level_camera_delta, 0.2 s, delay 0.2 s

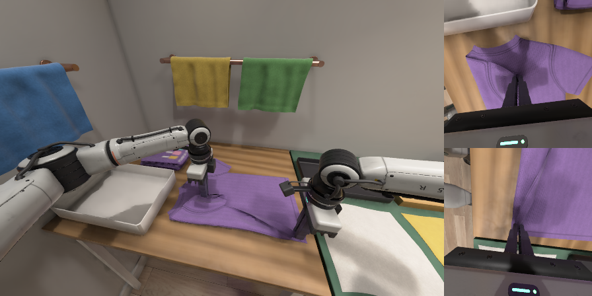R 229 459 219, 1 100 0, 19 -1 98, 5. L -66 459 365, 1 100 1, 19 -1 98, 4. Base. Head 10 35. Camera 1257, 0 57 82, 100 0 0

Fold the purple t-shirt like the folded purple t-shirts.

R498502488499500500502 L499502489499500500502 B500500500 E501500
